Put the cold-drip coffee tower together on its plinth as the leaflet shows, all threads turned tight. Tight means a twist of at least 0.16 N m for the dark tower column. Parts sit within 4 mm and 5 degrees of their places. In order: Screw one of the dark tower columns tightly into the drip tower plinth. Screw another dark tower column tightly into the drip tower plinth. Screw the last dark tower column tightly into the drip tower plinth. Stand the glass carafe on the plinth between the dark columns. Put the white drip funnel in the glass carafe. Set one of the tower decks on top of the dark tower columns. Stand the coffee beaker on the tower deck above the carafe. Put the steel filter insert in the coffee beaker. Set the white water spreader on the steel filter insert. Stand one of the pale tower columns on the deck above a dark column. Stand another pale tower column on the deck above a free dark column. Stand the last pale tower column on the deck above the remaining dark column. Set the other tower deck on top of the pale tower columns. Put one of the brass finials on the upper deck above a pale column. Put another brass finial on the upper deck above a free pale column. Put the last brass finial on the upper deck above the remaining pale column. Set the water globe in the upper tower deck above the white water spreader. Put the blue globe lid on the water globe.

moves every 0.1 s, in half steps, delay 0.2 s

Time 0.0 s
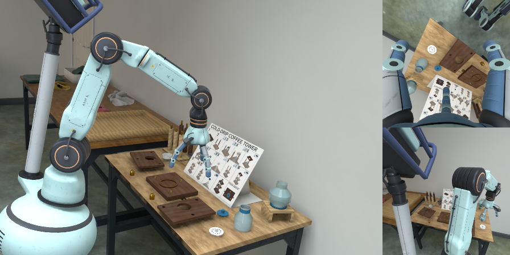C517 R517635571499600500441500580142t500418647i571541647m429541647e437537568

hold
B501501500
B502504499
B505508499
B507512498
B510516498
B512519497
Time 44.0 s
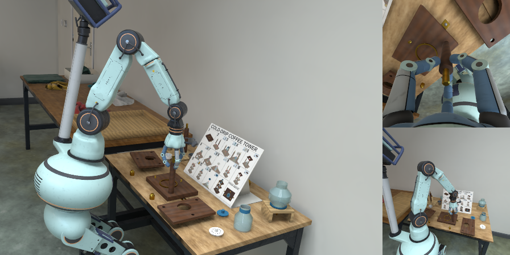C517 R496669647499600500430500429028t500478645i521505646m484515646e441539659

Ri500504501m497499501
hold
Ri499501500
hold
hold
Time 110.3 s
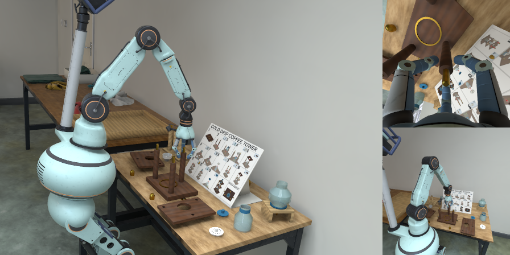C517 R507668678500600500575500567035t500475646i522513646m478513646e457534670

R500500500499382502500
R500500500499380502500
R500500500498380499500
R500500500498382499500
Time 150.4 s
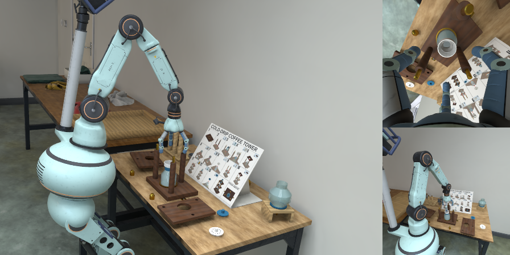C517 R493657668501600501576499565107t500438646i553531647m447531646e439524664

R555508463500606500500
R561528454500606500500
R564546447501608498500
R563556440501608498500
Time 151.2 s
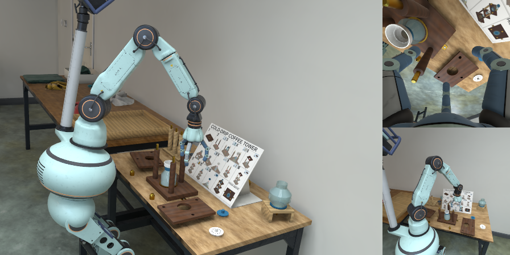C517 R517662648499600501558501419107t500438646i553531647m447531646e460534657

R534570399499606497500
R528568399499594497500
R524566399498578499500
R517556414498558499500
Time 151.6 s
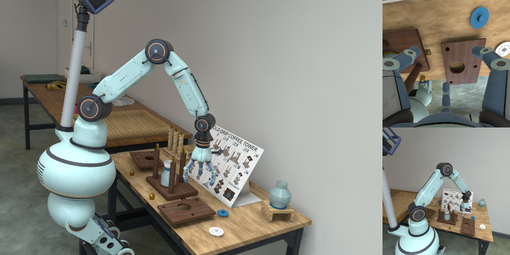C517 R526675631499600501492500400107t500438646i553531647m447531646e475547646

R511540439499536497500
R505522467499518497500
hold
R501500498
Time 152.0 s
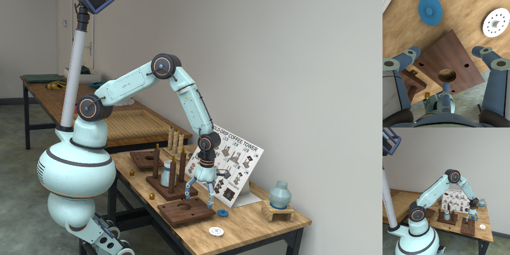C517 R531688611499600501442500419107t500438646i553531647m447531646e482558635

hold
R500500500
R500508500
R502516501
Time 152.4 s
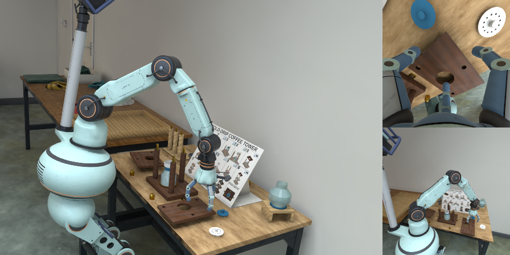C517 R532689609500600500438500422107t500438646i553531647m447531646e482559634

R504526502
R503536503
R501540503
R500538500
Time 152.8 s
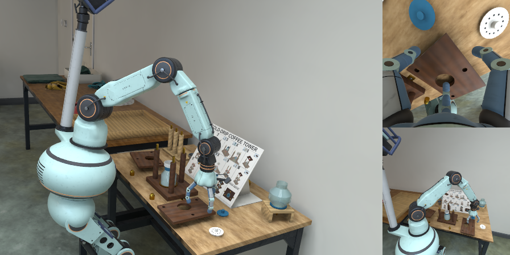C517 R532693609500600500438500421107t500438646i553531647m447531646e484562634

R500528500
hold
hold
hold
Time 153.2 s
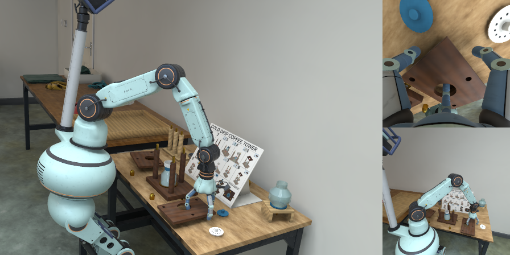C517 R532700609500600500438500421107t500438646i553531647m447531646e487567633

Rt500505500i498499500m503499500
Rt500515500i490494500m511494500
Rt500514500
Rt500508500i490494500m511494500
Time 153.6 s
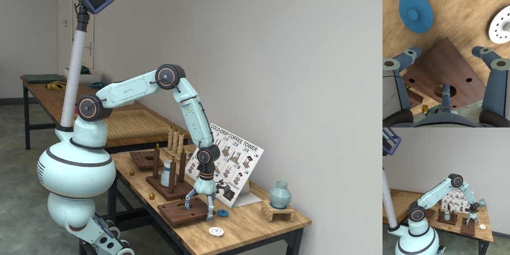C517 R532701609500600500438500421106t500439646i553531647m447531646e487567633

Rt500491500i490494500m511494500
Ri490494500m500499500
Rt500503500i490494499m511493499
R500500500t500524497i474486492m527484492
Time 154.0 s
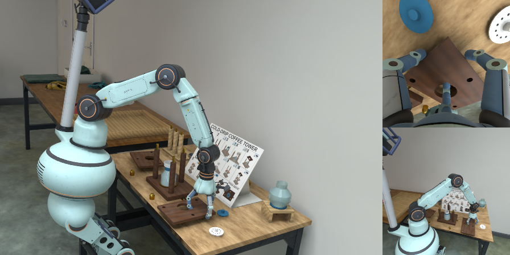C517 R532701609500600500438500421082t500446647i540523647m460524647e487567633

Rt500538492i461478481m543476481
Rt500535491i460478479m543476479
hold
R500492500i460480480
R500482500
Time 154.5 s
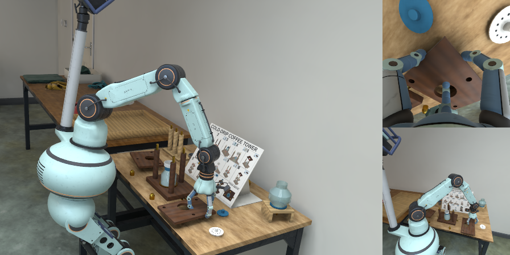C517 R532701609500600500438500421075t500449646i536519646m461522646e487567633

R498452499500498500500
R498416499499494502500
R498398504499486502500
R498394506499478502500
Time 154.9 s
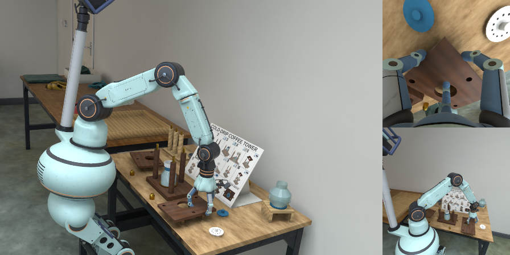C517 R532696609501600500439501421075t500450646i536519646m461523646e485563633

R495402511501470503500
R492410518501462503500
R488416528500452500500
R485420539500444500500
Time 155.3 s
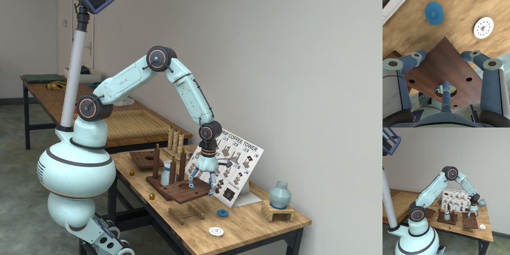C517 R531674610500600500452500412075t500450646i536519646m461523646e476549638

R482432551499438502500
R480448557501434503500
R475460563501434503500t500532492i460481480m543475478
R473468573499434502500
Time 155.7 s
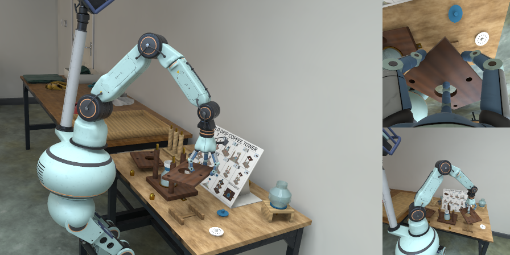C517 R529658617501600500485500401075t500450646i536519646m461523646e466539645

R467478586499434502500
R464488593499438502500
R461496605501446503500
R457502616501452503500
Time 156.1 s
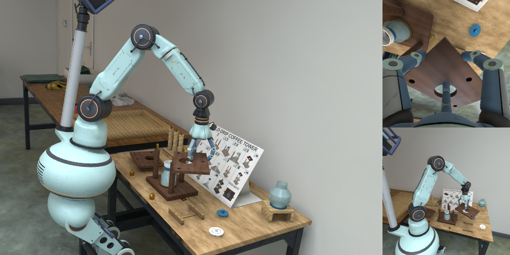C517 R523650632501600500535500406075t500450646i536520646m461522646e457532653

R454506622500462500500
R455508620500470500500
R463512595501480503500
R475516568502488501500
